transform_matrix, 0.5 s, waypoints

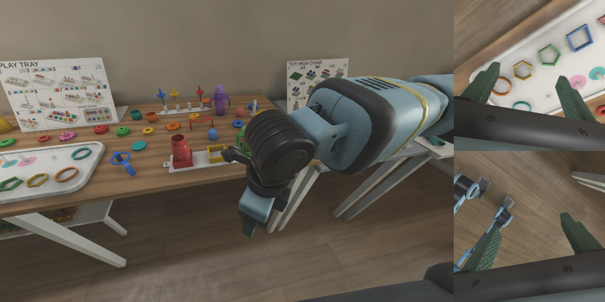R 353 -96 948, 2 -1 -100, 80 -60 2, 83. L 534 610 1013, 1 -1 -100, 65 76 0, 78. Base. Head -7 43. Camera 206 -11 1286, 73 -9 -68, -12 -99 0
right matrix: 0.595 0.803 0.016 0.353 0.804 -0.595 -0.010 -0.096 0.001 0.019 -1.000 0.948; gripper: 0.083
left matrix: -0.759 0.651 0.005 0.534 0.651 0.759 -0.008 0.610 -0.009 -0.003 -1.000 1.013; gripper: 0.078
base: 0.000 0.000 0.000
head: -0.122 0.752

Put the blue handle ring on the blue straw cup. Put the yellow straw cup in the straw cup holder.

right matrix: 0.602 0.798 0.014 0.353 0.798 -0.602 -0.009 -0.096 0.001 0.017 -1.000 0.948
left matrix: -0.760 0.650 0.006 0.535 0.650 0.760 0.002 0.611 -0.003 0.005 -1.000 1.012
base: 0.039 0.075 -0.028
head: -0.122 0.753
